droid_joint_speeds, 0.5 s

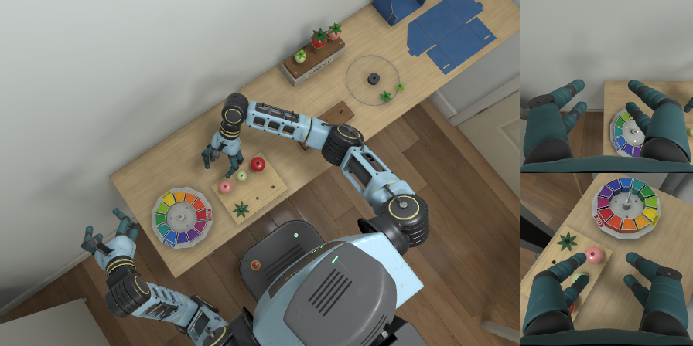R joints 53 15 -54 69 84 -89 12, 480 12 122, -30 52 -80, 87 50 0, 52, tips 19 -34 131, 19 34 131, -19 34 131, -19 -34 131. L joints 13 12 21 143 24 -104 87, 470 329 323, 82 0 -58, 0 -100 0, 58, tips 19 37 131, 19 -37 131, -19 -37 131, -19 37 131. Torso joints 743. Base. Camera 226 58 1213, 15 -12 -98, -58 -81 1

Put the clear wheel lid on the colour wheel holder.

[-0.24, 0.46, 0.25, 0.34, 0.06, 0.15, 0.24, 0.53, 0.000, 0.000, 0.000, 0.000, 0.000, 0.000, 0.000, 0.000, 0.000, 0.000, 0.000, 0.000, 0.00, 0.00, 0.00, 0.00, 0.00, 0.00, 0.00, 0.48, 0.000, 0.000, 0.000, 0.000, 0.000, 0.000, 0.000, 0.000, 0.000, 0.000, 0.000, 0.000, 0.000, 0.000, -0.001, 0.000]
